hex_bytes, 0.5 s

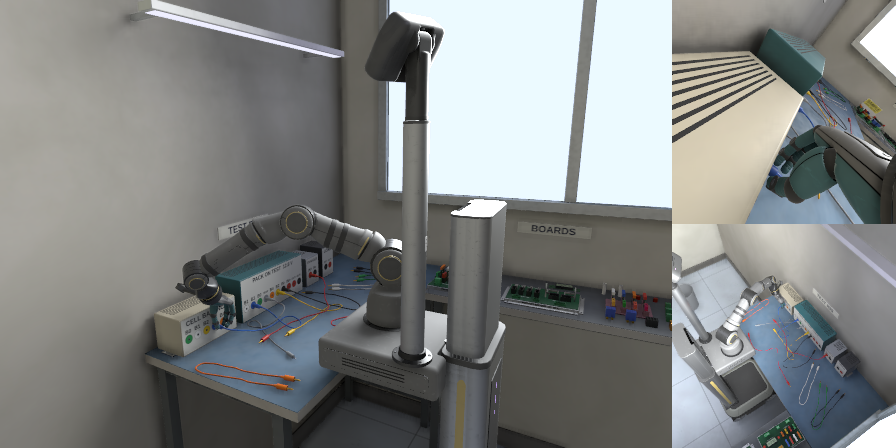R -355 569 1194, -12 99 2, 57 5 82, 14, tips 13 27 104, 18 53 105, 4 54 105. Base. Camera 625, 0 22 98, 100 2 0

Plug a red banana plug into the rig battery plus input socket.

5AC8436A08477D3718BCF8028097FF7EE8107FA8008008007FC7FF800
